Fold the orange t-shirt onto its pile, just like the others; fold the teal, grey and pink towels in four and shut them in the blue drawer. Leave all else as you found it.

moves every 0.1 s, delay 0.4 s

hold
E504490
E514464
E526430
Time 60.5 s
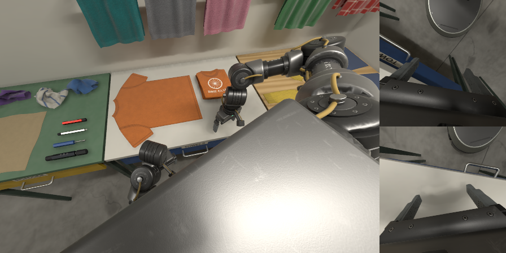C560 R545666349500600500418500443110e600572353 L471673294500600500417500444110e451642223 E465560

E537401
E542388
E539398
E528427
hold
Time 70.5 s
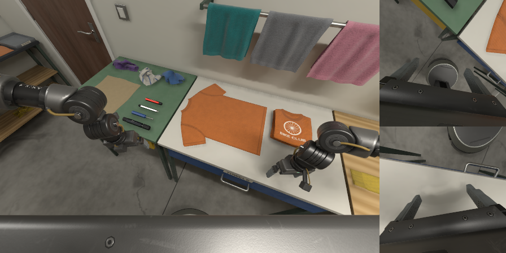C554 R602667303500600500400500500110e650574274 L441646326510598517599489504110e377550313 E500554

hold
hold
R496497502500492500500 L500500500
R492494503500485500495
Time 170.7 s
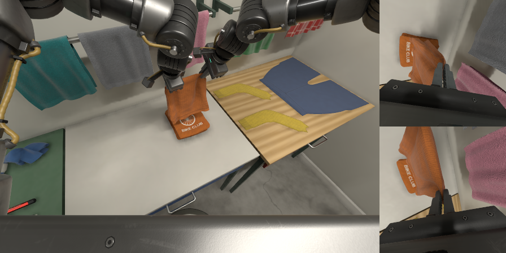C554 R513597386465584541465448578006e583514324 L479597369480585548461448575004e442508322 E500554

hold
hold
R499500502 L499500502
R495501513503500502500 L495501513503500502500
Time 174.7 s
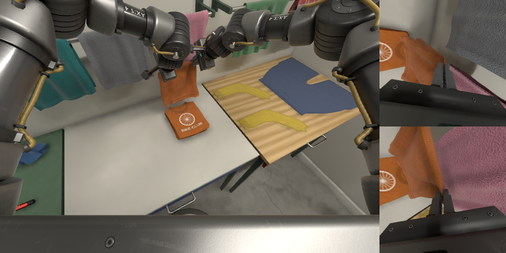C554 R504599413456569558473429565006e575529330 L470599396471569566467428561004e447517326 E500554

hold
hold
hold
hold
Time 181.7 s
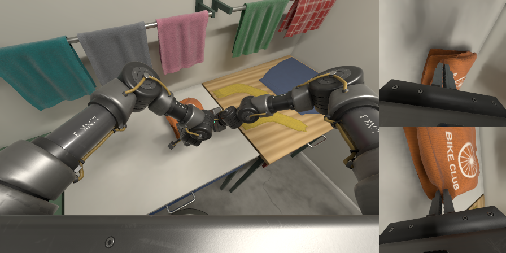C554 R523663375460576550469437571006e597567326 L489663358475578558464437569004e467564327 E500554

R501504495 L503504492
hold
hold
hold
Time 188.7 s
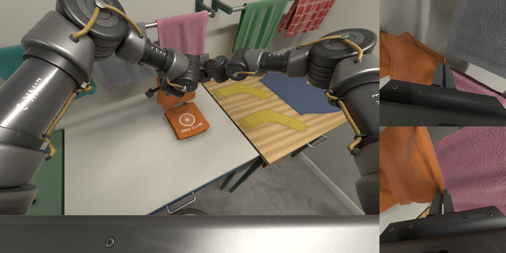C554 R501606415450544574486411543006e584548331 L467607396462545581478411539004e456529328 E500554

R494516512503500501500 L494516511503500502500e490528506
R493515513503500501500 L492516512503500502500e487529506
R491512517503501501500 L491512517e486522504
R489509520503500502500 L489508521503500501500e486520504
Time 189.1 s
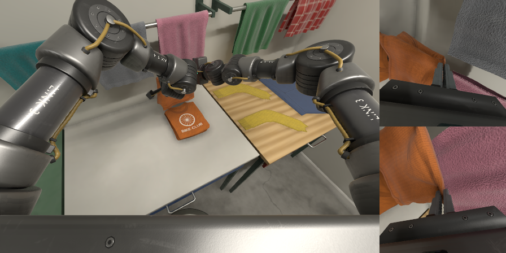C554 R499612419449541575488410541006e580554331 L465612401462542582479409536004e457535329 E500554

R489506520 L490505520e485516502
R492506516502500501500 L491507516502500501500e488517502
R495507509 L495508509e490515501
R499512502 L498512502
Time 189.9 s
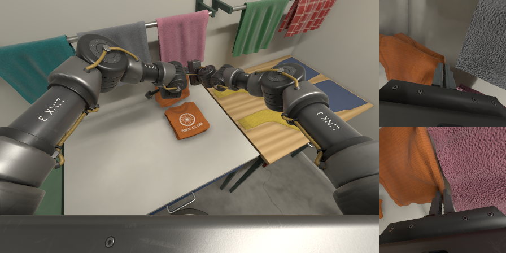C554 R493621431448536577490407536006e564568331 L460621413460536584482407532004e448552332 E500554

R509511482496500498500 L510511481496500498500
R512510476496500498500 L512511475496500498500
R514510473496500498500 L515510473496500498500
R514509474496500498500 L515510473496500498500e507504500
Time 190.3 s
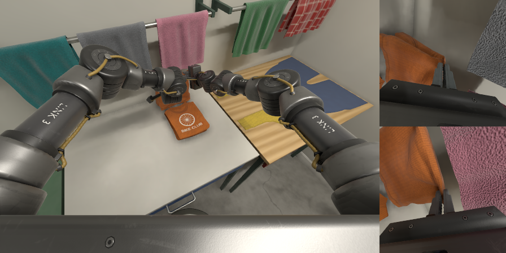C554 R494626430448536577490407536006e563572330 L460626412460537584482407532004e446557332 E500554

R512511476496499498500 L513511476496500498500e509504499
R510512480496499498500 L510512479496500498500e510503498
R509512482496499498500 L508513481496500498500e509501499
R508512483496500498500 L509512482496500498500e512499498
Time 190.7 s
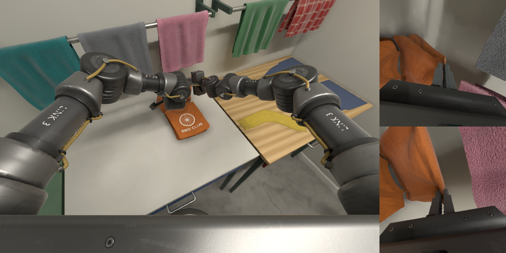C554 R499631420449543575487410542006e572569331 L465631402462543582479410538004e445561332 E500554

R509512482496500498500 L509512482496500498500e514496498
R509512482496500498500 L509511482496500498500e514497497
R509512483496500498500 L509512482496500498500e511499498
R508513483496499498500 L509513482496500498500e510501498
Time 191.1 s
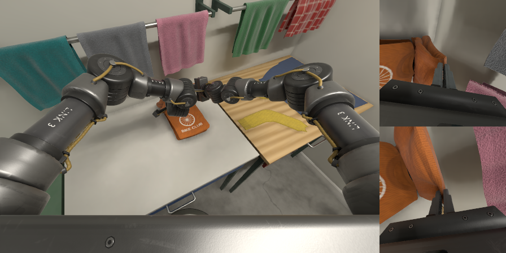C554 R503635412450548572484413546006e580567330 L469635393464549579476413543004e449562331 E500554

R509514482495499498500 L509514482495500498500e513499497
R509514481495499497500 L510514481495500498500e513499497
R510514481495500497500 L510514480495500498500
R510514481496500497500 L511514479495500498500e509505497
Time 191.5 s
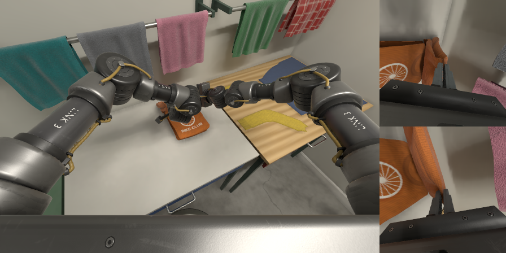C554 R506640405451553570482416551006e584567330 L473640387465554577474416547004e453561331 E500554

R511516480495500498500 L510515479495500497500e510502497
R510516479495499498500 L511516479495500497500e513502496
R512516479495500497500 L512516479495500497500e508506497
R512516479495500497500 L512516478495500498500e507509497
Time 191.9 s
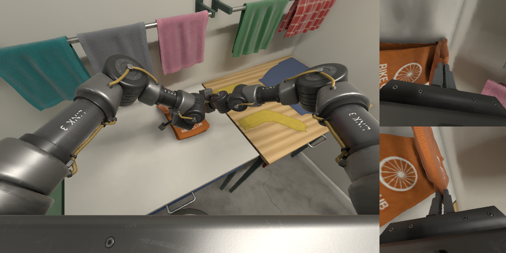C554 R510646398453559566478420556006e588567329 L477646379466559573472420552004e458561330 E500554

R511515479495500497500e507499498 L512515478495500498500
R511515479495499498500e507500498 L512516478495500498500
R511514479495499497500 L512515479494500497500
R513516478495499497500 L512515478494500497500
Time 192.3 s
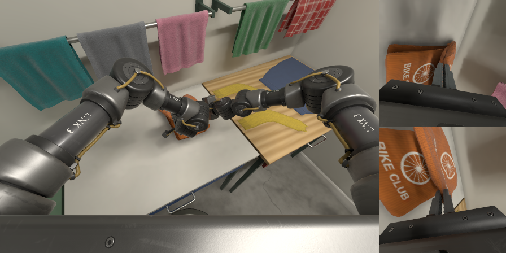C554 R514652390455565562475425561006e592567328 L481652371469565569469424557004e462563329 E500554

R512515477495500497500 L512514477495500497500
R512514478495500497500 L511514478495500497500
R507508486496500498500 L508509486
hold
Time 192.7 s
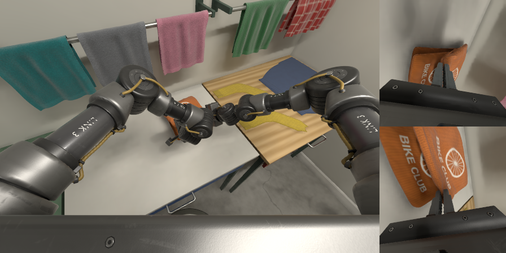C554 R519658382457570557472430566006e595567327 L486658362471571564467430563004e464567327 E500554

hold
hold
R500500500500500500490
hold
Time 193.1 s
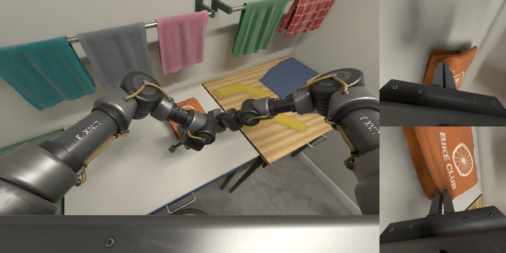C554 R523663375459574553470434569006e597568326 L490663355473575560465434566004e466570326 E500554

hold
L499499500
hold
hold
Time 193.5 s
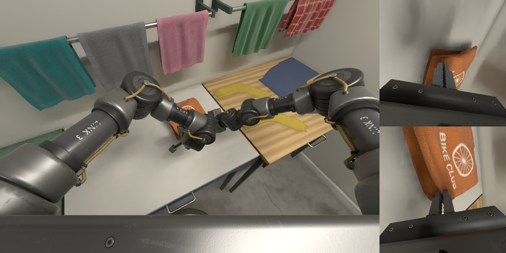C554 R523663375459574553470435569006e598568326 L490663355473575560465434566004e466570326 E500554

hold
hold
hold
hold
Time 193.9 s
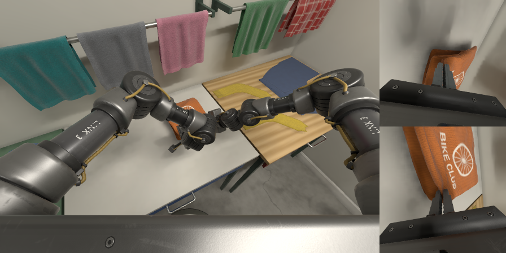C554 R523663375459574553470434569006e598568325 L489662355473575560465434566004e466570326 E500554

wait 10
R502501496 L502502496
R504503493499500499500 L504503493499500500500
R505504492 L505504492498500499500
R504503494499500500509 L504502494498500499510
R502502497499500500500 L502502496499500500504
R500500499499500500510 L500500499500500500506
R499499501499500499503 L499499501
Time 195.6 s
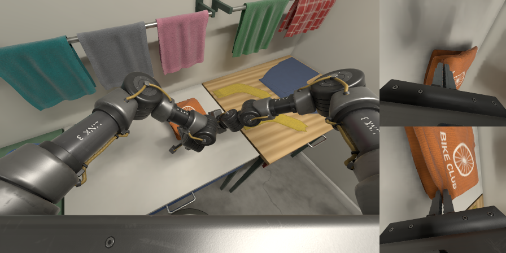C554 R523663374459575552470435570006e599568325 L490663354473575560465434566004e467571325 E500554

R499498502500500500497 L498498502500500500505
R498498503 L498498502
R499498502500500500506 L498498503500500500505
R499497502 L499498502
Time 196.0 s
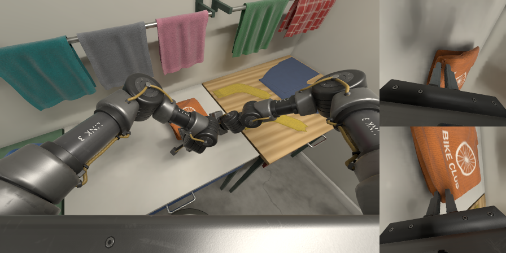C554 R524664372459575552470436570017e599568325 L491664353473576559464435567009e467571325 E500554

R499497501 L500498501
R500498498 L501497498
R503498494 L503497494e506495499
R506497489 L505497489e512493497
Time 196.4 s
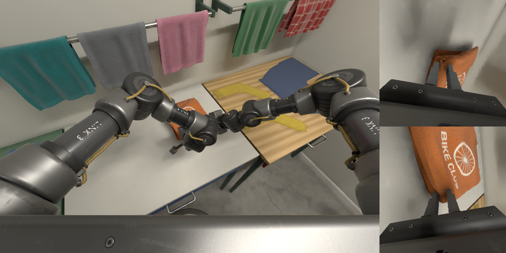C554 R524663373459575551470436570020e599568325 L491663354474576559464435567019e466571326 E500554

R508496486 L508497485e517492495
R508496483 L509496483e519491494
R508496484 L508495484e517489495
R508494485498500499500 L506494485497500499500e509489498
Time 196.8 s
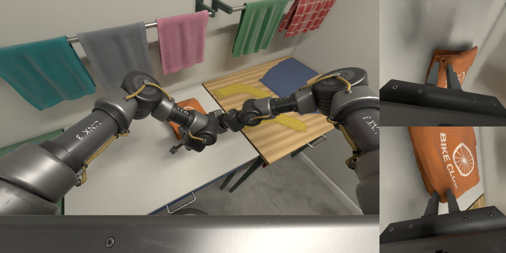C554 R524662372459576551470436571020e599567325 L491662353474576559464435567019e467570326 E500554

R508492486495499497500 L505493486495500497500e500487502
R509490487494499497500e508485498 L503490486494500496500e496481505
R510488487493499497500e511489496 L501487485493500497500e497476504
R512484487493500496500e512486496 L500484484493500497500e494476505
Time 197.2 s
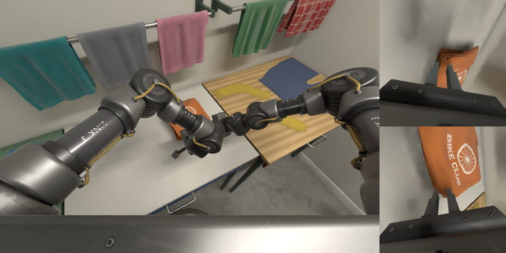C554 R527661367460576551470436570020e604566324 L494661347474576559464435567019e474566324 E500554

R513481487493500496500e507480497 L499481484493500497500e492476506
R513480487494500496500e506476499 L498480484494500497500e491473505
R512480489494499497500e506475498 L496480485494501497500e493470503
R508486493e504482498 L497486490496500498500e497479501
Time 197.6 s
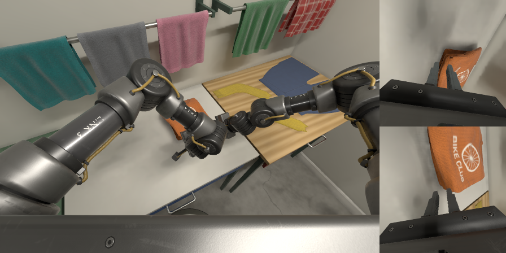C554 R531657361462580545467442574020e608561322 L496657341477581553462442572019e474559324 E500554

R504494497498500499500e501492500 Le499489500
Re500500500 L500500499499500500500
hold
hold
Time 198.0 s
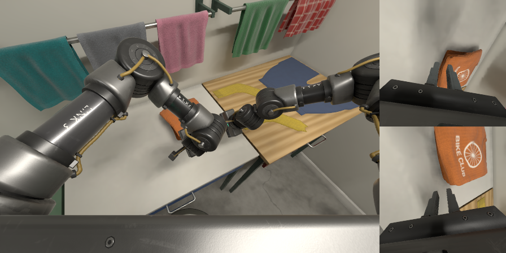C554 R536650356466586538464450579020e611553321 L495650335481586546460450577019e471549326 E500554

R501499500498504501500 L485500503499505500497
R504497500496509502500 L471499506499510501495
R506497500495511503500 L461499509499513501500
R505497501494512503500 L461499509498514501497
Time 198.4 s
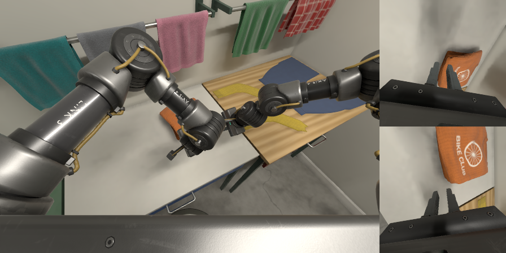C554 R537648355466587537464452580020e611551321 L494648334481588545460452578019e470546326 E500554

R506498500494512502500 L461499509498514501500
R506497501495512502500 L462499508498514502500
R507497500495511503500 L462499507499514501500
R507497500495512503500 L462499507499514501496e433504501
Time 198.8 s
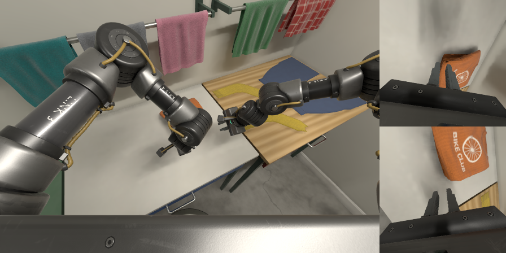C554 R538647356468587536472455585020e612550321 L485648336486588545469452582014e460545330 E500554

R507497500494512503500 L461499508498514501500e423509496
R505497500494511502500 L462499508498514501500e418516490
R505496501495511502500 L461499509498514501500e419513482
R506497500495512502500 L461499508499514502495e428508477
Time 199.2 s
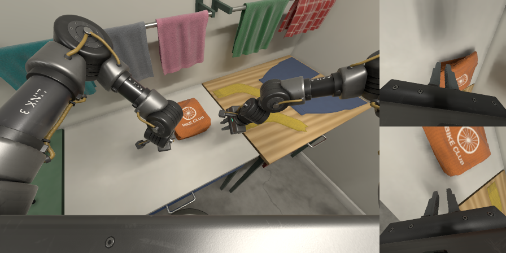C554 R541646356470589535488461591020e613549320 L470648339493589545486454588011e439543333 E500554

R507497500495512503500 L461499507499515502500e433502472
R507497500495511503500 L465498506499514501500
R505499500497507502500 L477499504499509501500
L491498503500504500500
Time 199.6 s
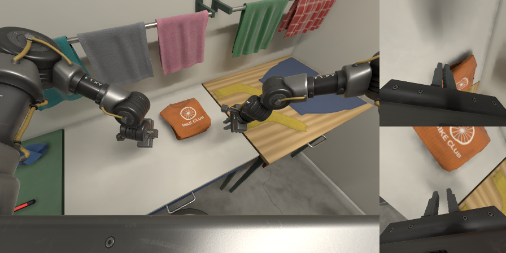C554 R544645356472591532504468595020e614548319 L455647342500590543504457590005e408548329 E500554

hold
hold
hold
hold
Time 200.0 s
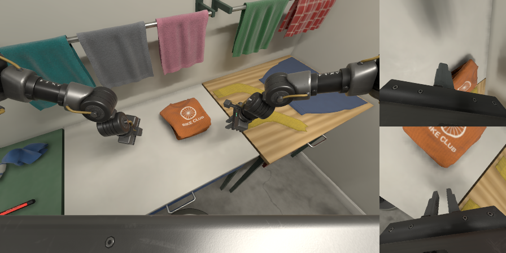C554 R546644356473591531519474595020e615547319 L442647345506591542520458589000e386548319 E500554

hold
R499499499
hold
hold
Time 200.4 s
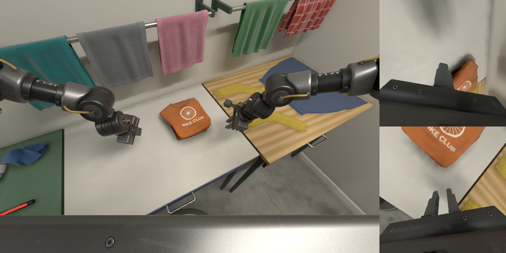C554 R546644356473591531519474595020e615547319 L442647345506591542521458588000e385548319 E500554

hold
hold
L504500511500505503510
L508501522501511505520
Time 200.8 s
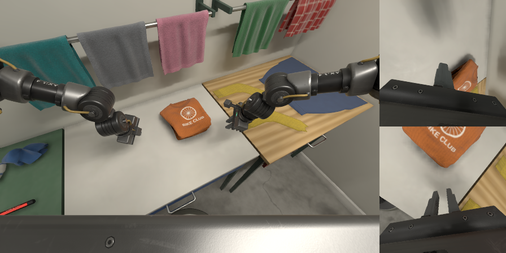C554 R546644356474591531519474595020e615547319 L442647345506591542521458588000e385548319 E500554

L511501529501515507500
L511502529501515507525
L511501528501514507500
L511502527501514506509e518497510
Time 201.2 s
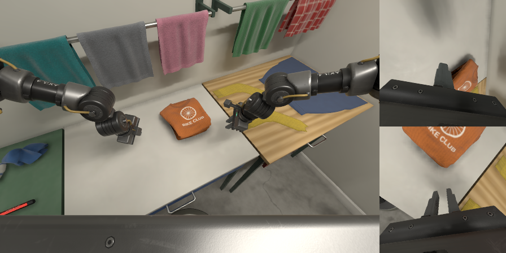C554 R546644356474591531519474595020e615547319 L442647346506591542523458588000e386548319 E500554

L512502527501514506500
L512503528501515506510
L513504527501515507500
L513504527502515507510
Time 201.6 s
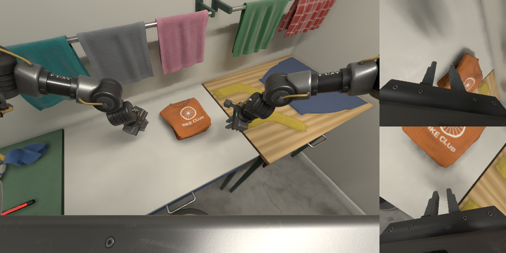C554 R546644356473591531519474595020e615547319 L446647358506591541544460581031e391548322 E500554

L513504525502514507500
L513505525501514506506
L514507525501512506500
L514510525500509505506
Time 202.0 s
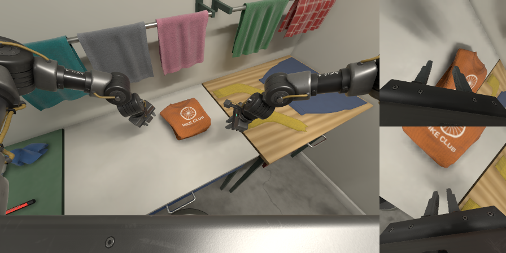C554 R546644356474591531519474595020e615548319 L451649369506591541562464570050e399548326 E500554

L514513524500508505500
L514515524500507505506e525519505
L515518523500508505500e528524505
L515519522500507505500e528524503
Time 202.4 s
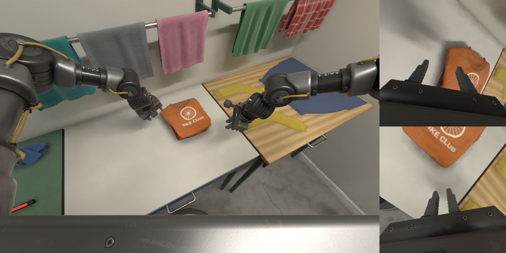C554 R546644356474591531519474595020e615548319 L457651379506591541577469556066e408550329 E500554

L510514514
hold
hold
L499499499
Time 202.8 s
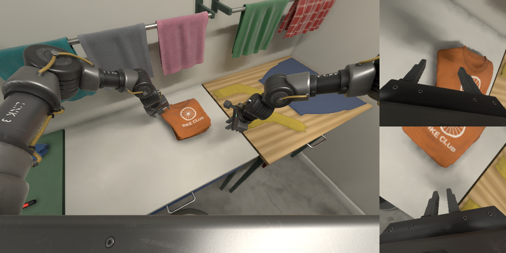C554 R546645356474591531519474595020e615548319 L462657387504591540584475549078e419557331 E500554

hold
L500502500
L500507500
L500511500
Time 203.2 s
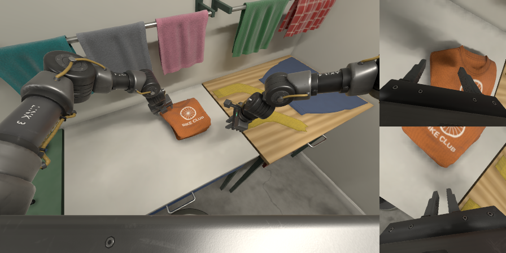C554 R546644356473591531519474595020e615547319 L465660392503592540587478544078e424560332 E500554

L500512500
L500511500
L499511500
L499509499
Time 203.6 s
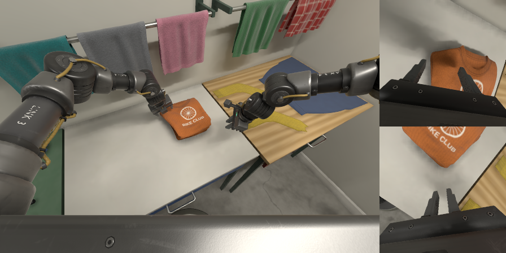C554 R546644356473591531519474595020e615547319 L465661392503592540587478544078e424561332 E500554

hold
L500501500
hold
hold
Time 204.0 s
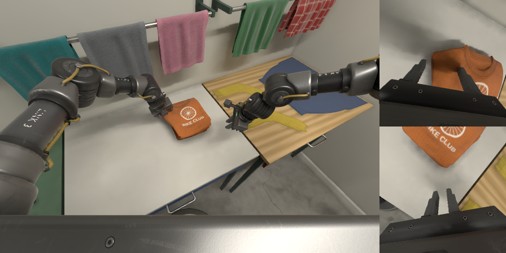C554 R546644356473591531519474595020e615547319 L465666392503592540587478544078e425565332 E500554

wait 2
L500500500500501500496
L501500501
L502500501501500498490
L503501501
L502501501501500497495
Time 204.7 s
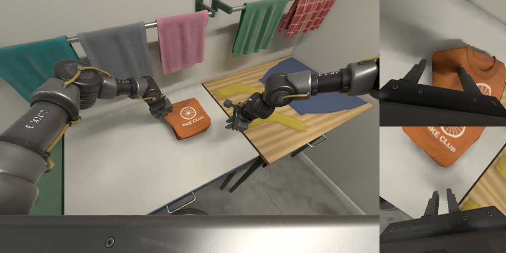C554 R546644356473591531519474595020e615547319 L465667392503592540587478544078e425566331 E500554

L503501502502500497500
L502501501501500498495
L503500501499500502500
L503499501497500506494
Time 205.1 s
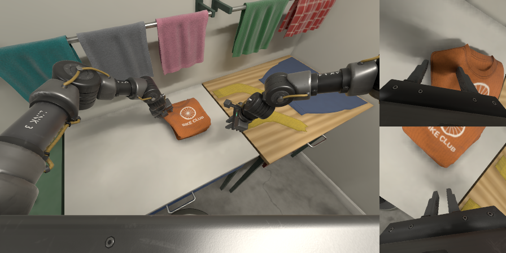C554 R546644356473591531519474595020e615547319 L466667392505591541586475544064e425566331 E500554

L504498501496500509500
L503497501495500510495
L503497502495500510500e529503499
L502497501495500509494
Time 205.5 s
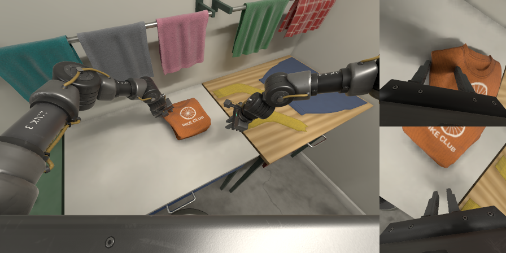C554 R546644356474591531519474595020e615547319 L467667393506591541586475544053e425567331 E500554

L502498501496500507500
L503498501498500504493
L504499501499500503500
L503500501499500503494
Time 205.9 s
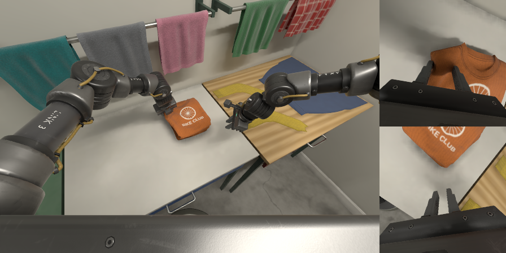C554 R546644356473591531519474595020e615547319 L468666394496593537589487545048e435566332 E500554

L503500502498500503500
L503500502498500503497
L503500501499500502490
hold
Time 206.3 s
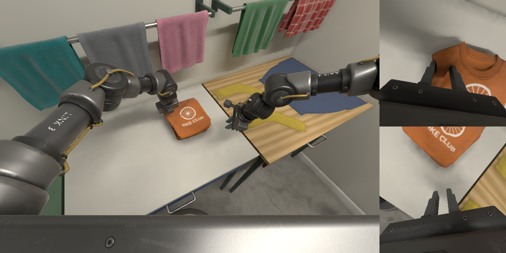C554 R546644356473591531519474595020e615548319 L469666394489594533589495545030e443568331 E500554

L499500500500500500509
hold
hold
hold
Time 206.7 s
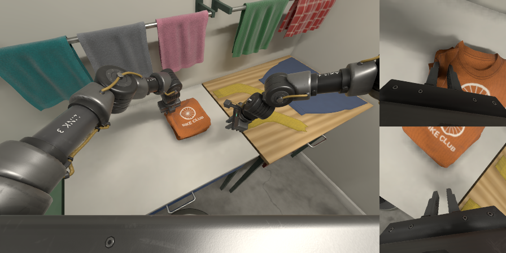C554 R546644356473591531519474595020e615548319 L470665395485594531589499545020e449569330 E500554

hold
hold
L500500500500500500494
L501500501
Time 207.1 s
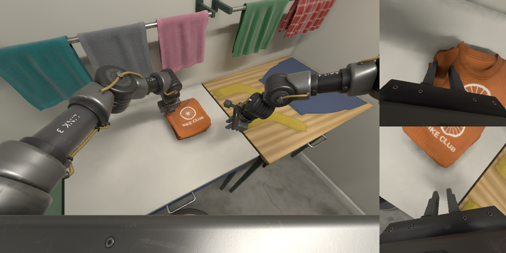C554 R546644356473591531519474595020e615548319 L470665395485594531589499545029e449569331 E500554

L502500501500500500490
L502501501
L502500501500500501493
L502500501
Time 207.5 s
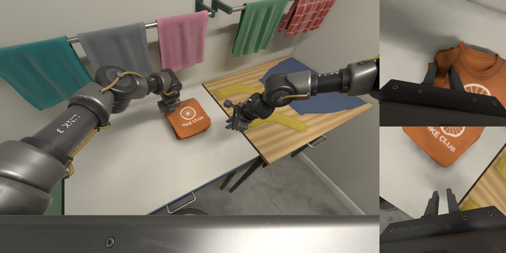C554 R546644356473591531519474595020e615548319 L470665395485594531589499545023e449569330 E500554

L503500501500500500495
L502501501
L502500502500500500495
L502500501500500501495e505506498
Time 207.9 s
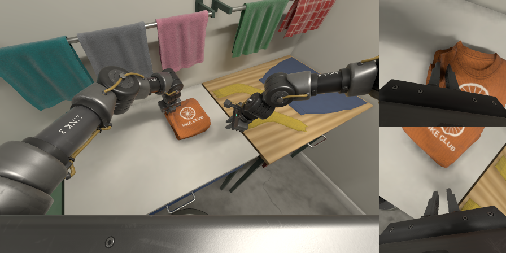C554 R546644356473591531519474595020e615548319 L471665395485594531589500545013e450569330 E500554

L502500501e504507498
hold
hold
hold
